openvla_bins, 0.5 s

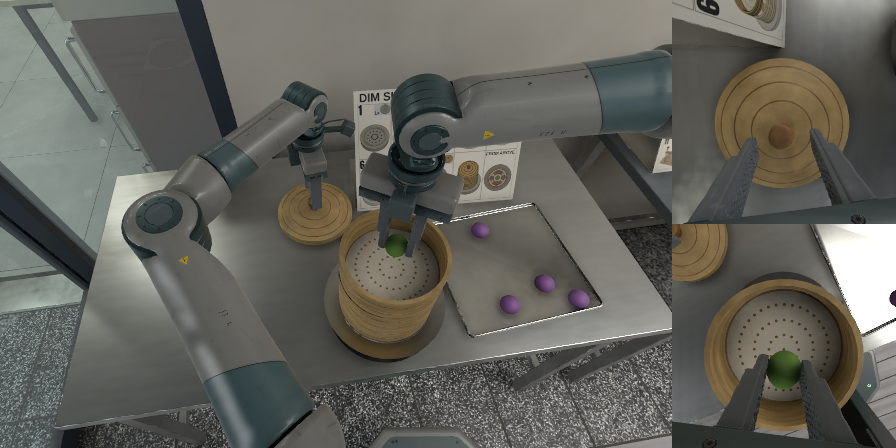R 101 32 623, 1 57 82, 92 32 -24, 35. L -55 -74 914, 2 57 82, 27 79 -55, 58. Base. Camera 802, -1 -57 -82

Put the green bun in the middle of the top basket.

129 155 167 128 128 128 68 128 128 128 128 128 128 116 128 128 128
